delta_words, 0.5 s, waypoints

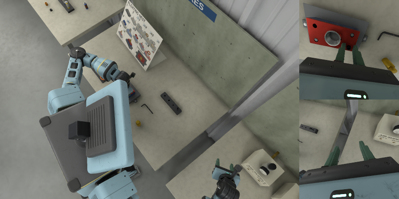R 327 1114 82, 24 76 60, 93 0 -37, 58. L -202 1314 558, 0 100 -1, 63 -1 -78, 22. Base. Camera 1390, -4 93 36, 100 4 0

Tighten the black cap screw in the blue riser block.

R right 0 L right 0 ccw 1 close 22 B500500500
